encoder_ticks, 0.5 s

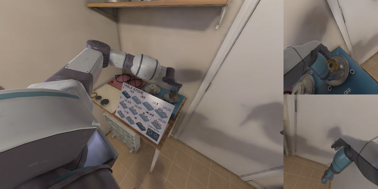R joints 86 64 -81 115 -126 68 -124, 672 -287 245, 0 0 -100, 100 0 0, 119, tips 21 -14 152, 30 130 154, 6 130 154. L joints 100 57 -111 101 52 -47 63, 738 304 135, 0 -1 -100, -100 0 0, 66, tips 22 -15 154, 31 -101 155, 6 -102 155. Torso joints 561. Base. Head 45 42. Camera 97 59 688, 53 53 -67, 71 -71 0
3032,2776,1124,3355,617,2819,642,119,21,-14,152,30,130,154,6,130,154,3188,2692,781,3195,2644,1513,2769,66,22,-15,154,31,-101,155,6,-102,155,561,0,0,2048,2560,2526

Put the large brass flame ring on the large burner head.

3033,2776,1124,3357,616,2821,644,119,21,-14,152,30,130,154,6,130,155,3216,2755,795,3236,2671,1483,2739,87,22,-4,154,30,-111,155,6,-113,155,561,0,0,2048,2560,2526
